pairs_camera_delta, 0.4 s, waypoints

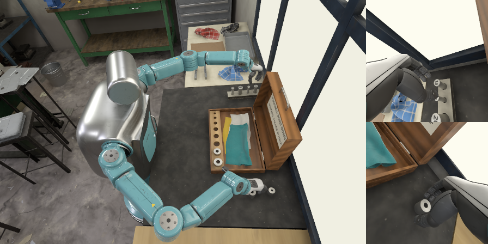R 310 315 960, 12 63 77, 97 -23 3, 51, tips 15 14 124, 21 80 125, 4 79 125. L 426 -247 1268, 12 63 77, -85 47 -25, 36, tips 15 -21 125, 21 -72 126, 4 -72 125. Base. Camera 1005, -12 -63 -77

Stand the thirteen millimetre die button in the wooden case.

R: position x=+0 y=+0 z=+0 grip=-12 thumb thumb_x=+0 thumb_y=+6 thumb_z=+0 index index_x=+0 index_y=-7 index_z=+0 middle middle_x=+0 middle_y=-7 middle_z=+0 | L: grip=-1 thumb thumb_x=+0 thumb_y=+0 thumb_z=+0 index index_x=+0 index_y=+0 index_z=+0 middle middle_x=+0 middle_y=+0 middle_z=+0 | base forward=+0 left=+0 turn_left=+0.0
